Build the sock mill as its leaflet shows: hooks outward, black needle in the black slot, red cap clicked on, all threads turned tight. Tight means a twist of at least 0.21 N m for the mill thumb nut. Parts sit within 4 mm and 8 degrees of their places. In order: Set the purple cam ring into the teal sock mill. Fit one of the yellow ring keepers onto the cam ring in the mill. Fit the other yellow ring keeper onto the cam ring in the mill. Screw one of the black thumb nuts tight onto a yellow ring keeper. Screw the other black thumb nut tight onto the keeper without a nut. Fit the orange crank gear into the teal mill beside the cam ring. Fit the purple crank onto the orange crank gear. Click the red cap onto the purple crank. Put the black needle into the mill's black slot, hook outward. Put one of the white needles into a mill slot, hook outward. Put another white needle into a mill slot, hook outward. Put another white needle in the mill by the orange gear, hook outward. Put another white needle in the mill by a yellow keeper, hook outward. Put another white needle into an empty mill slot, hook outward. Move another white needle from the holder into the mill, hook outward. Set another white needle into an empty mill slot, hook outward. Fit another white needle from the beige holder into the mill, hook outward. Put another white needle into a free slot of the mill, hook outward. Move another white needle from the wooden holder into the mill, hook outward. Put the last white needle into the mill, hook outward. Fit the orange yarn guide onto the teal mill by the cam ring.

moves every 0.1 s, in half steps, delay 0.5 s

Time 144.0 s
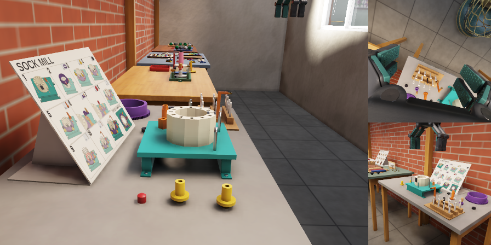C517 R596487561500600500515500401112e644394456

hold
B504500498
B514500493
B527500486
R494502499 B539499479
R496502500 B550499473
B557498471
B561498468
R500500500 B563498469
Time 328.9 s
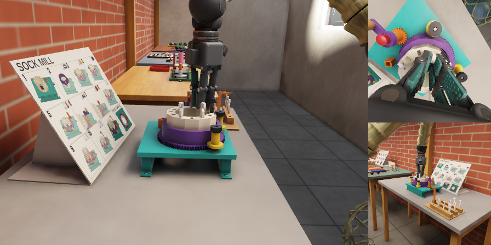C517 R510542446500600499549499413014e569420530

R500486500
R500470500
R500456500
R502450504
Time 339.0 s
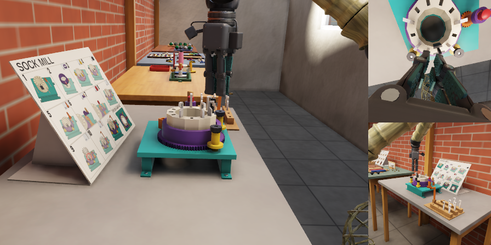C517 R518528439500600499557501582014e567429542

R500514622503536499504e563524575
R500518622503536499500e562528570
R499522619503534499500e561532567
R499526619502534501500e560536564
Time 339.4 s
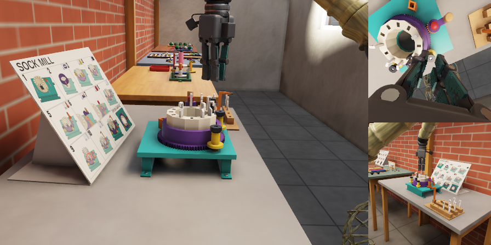C517 R517526464500600499575501566017e581432560

R499528619502534501503e559540561
R499532619503534499500e558540556
R497536618503534499500e554544551
R497542614503534499500e550548549
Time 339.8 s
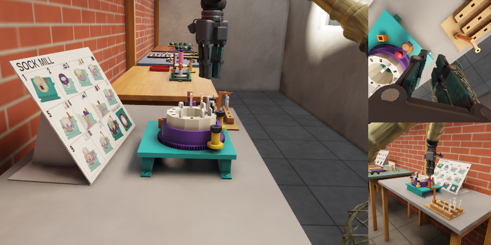C517 R517530490500600499590501545021e595438577

R499544610503532499500
R498548596503526499500
R499550575502522501500
R500548548503514502500e513530517
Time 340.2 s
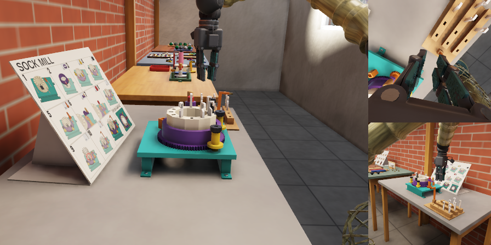C517 R517537516500600498598500521024e608448590

R500538528503508499500e503522511
R499522511
hold
R501500498502500501500
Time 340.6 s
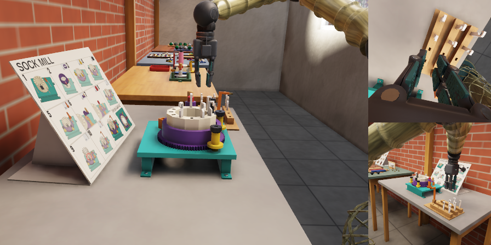C517 R517547537500600498600500500024e616457597

hold
R501502498
R499522497
R501542498499500502496
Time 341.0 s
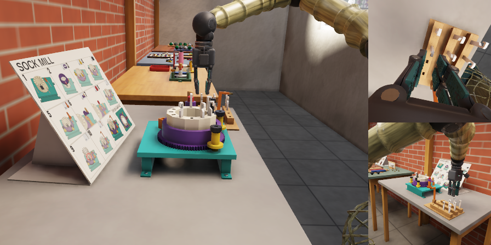C517 R516552540501600499600499497024e616460599

R503548499
R502540501
R500522500
hold
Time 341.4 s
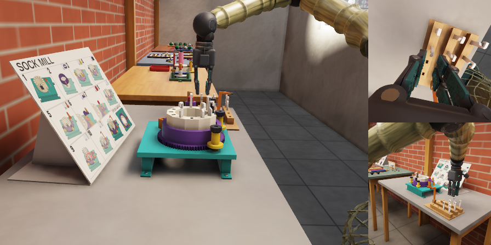C517 R516554540500600500600500497024e615460599

hold
R501498498502500501480
hold
hold
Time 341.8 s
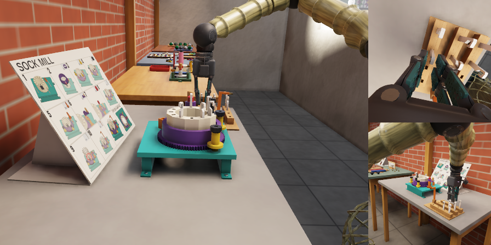C517 R517563541499600499600501497020e614462599

hold
hold
hold
R500490500
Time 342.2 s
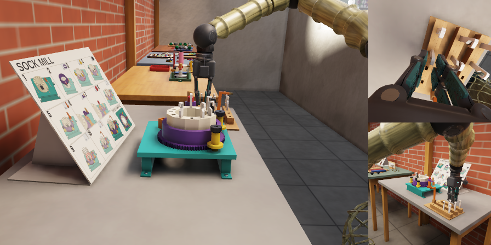C517 R517562540499600500600501497005e613462599

R501478498e506500501
R501466498e509496500
R500458496e508490498
R496440484501504498500e502476492
R489422466501510498500e492462482
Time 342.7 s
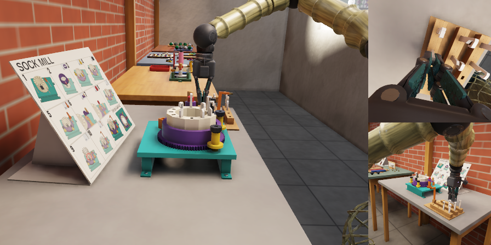C517 R517562540499600500600501497005e614462599

R482416439500516500500
R479420416500522500500
R473428402500526500500
R472438396498528499500e445434434
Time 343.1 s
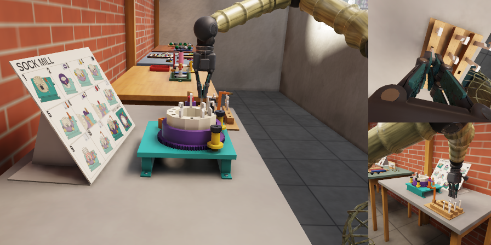C517 R516553539499600500600501496005e615460598

R469446393498530499500e441438430
R469452393500530500500e441440425
R469456388499530502500e442442421
R470462384499532502500e445446416
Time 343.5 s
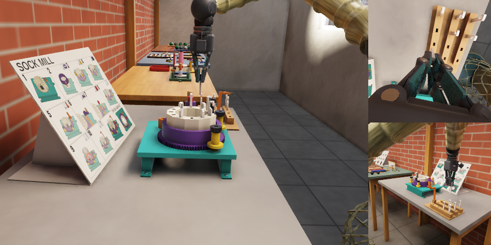C517 R512536523499600501598501480005e608445588

R469466385497532501500e445452411
R468470387498532499500e447456408
R466476386500532500500e446460405
R468482383499532502500e448466401
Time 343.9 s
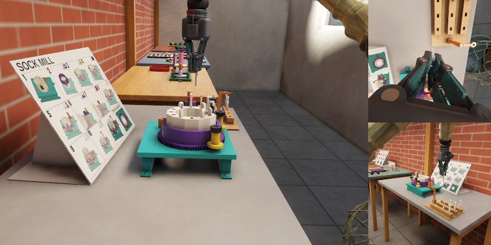C517 R506525500500600501591500459005e595432572

R468488383499532502500e450470398
R467494384499532502500e451478396
R467506384497532501500e449486395
R467518389497532501500e451494396
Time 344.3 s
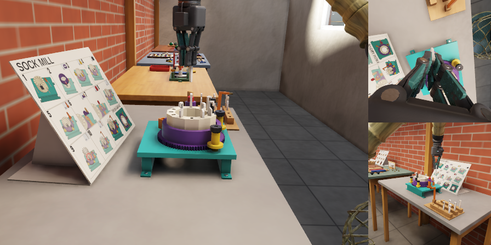C517 R499519475500600501579500438005e583422551

R472536408499526502500e455504413
R480552431499520502500e460514433
R490552462499512502500
R495544485
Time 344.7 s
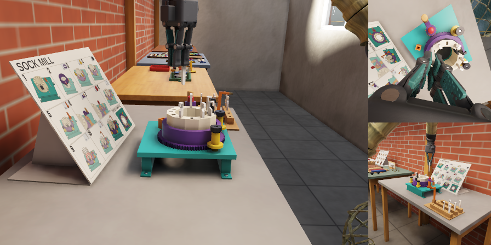C517 R492517450500600500562500421005e572416528

R498524499
hold
hold
hold
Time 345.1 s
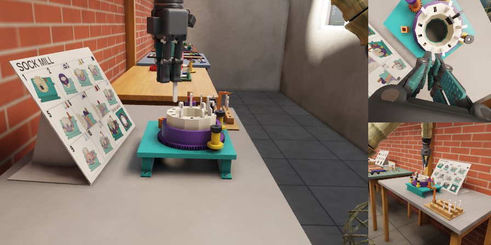C517 R488527434500600500549500413005e564418512

hold
hold
R502500501
hold
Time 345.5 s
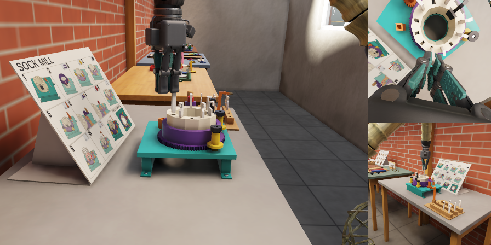C517 R487530434500600500549500413005e563419511

hold
R500500500
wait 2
R500504500
R500508500500502500500
R500512500
R498512499
R501518498
R501524498
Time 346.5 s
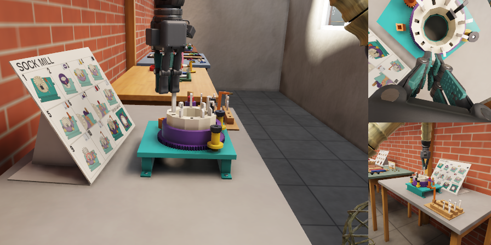C517 R487530434500600500549500413005e563419511

R500530500
R500532500e487514499
R500530500e487514499
R500524500e489510499
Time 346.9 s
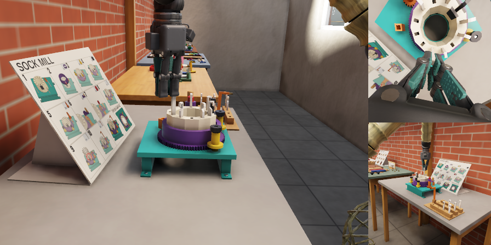C517 R487533434500600500548500412005e562420511

R500514500
hold
hold
R500502500500500500510
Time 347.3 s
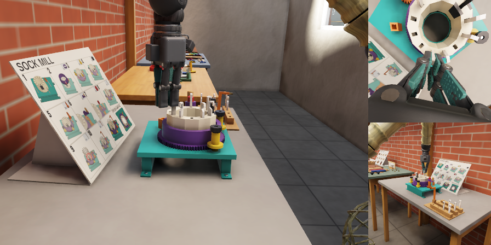C517 R487540434500600500548500412005e559422510

R500502500500500500506
hold
hold
hold
